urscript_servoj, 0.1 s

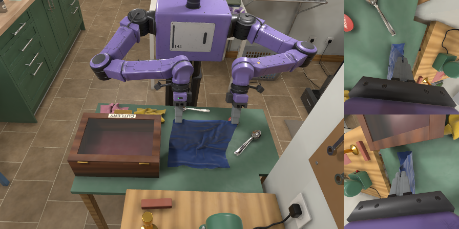R joints 72 32 108 114 -82 -121 26, 497 -60 199, 40 0 -92, -92 0 -40, 2. L joints 82 55 99 123 -83 -102 9, 498 171 200, 40 0 -92, 92 -1 40, 2. Torso joints 834. Base. Camera 1150 -117 931, -68 3 -73, 0 100 4
servoj([1.2600, 0.5530, 1.8812, 1.9901, -1.4384, -2.1153, 0.4567]) # right
rq_move(249) # right
servoj([1.4305, 0.9641, 1.7237, 2.1458, -1.4413, -1.7861, 0.1555]) # left
rq_move(249) # left
set_torso([0.834])
set_base([0.000, 0.000, 0.0000])

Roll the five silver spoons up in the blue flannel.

servoj([1.2263, 0.5666, 1.8543, 2.0200, -1.3952, -2.1138, 0.4913]) # right
rq_move(245) # right
servoj([1.4060, 0.9760, 1.6910, 2.1717, -1.3957, -1.7984, 0.1783]) # left
rq_move(246) # left
set_base([0.000, 0.000, 0.0006])
